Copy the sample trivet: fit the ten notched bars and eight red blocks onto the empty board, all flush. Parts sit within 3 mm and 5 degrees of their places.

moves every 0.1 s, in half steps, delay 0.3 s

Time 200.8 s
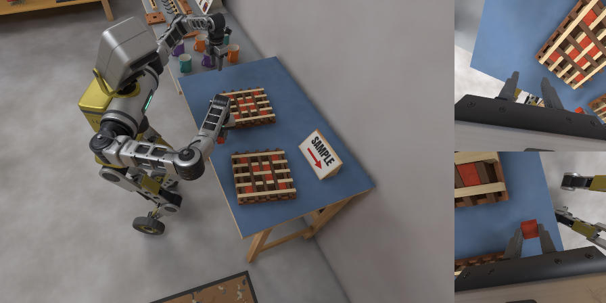C555 R500729423499600500402500478030e474670357 L492700510500600500560500420044e449677558

R571494420499506497500
R571496420501504498500
R571496420500504500500
R569498424498506499500
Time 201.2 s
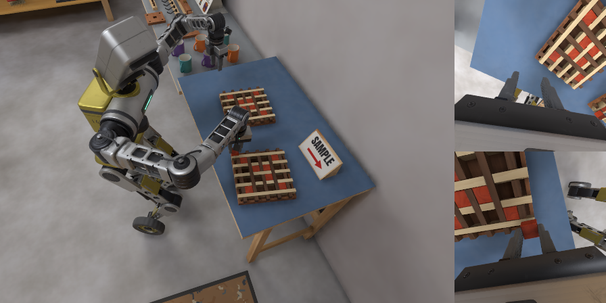C555 R515727406500600500402500483030e472669349 L492700510500600500560500420044e449677558

R561504433
R551508443498504499500
R538514458
R525518474
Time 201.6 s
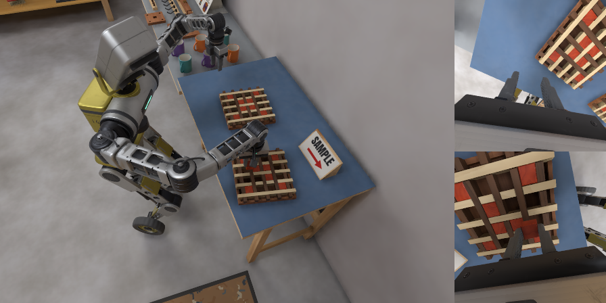C555 R530726389500600500401500486030e471671347 L492700510500600500560500420044e449677558

R515516486
hold
hold
hold
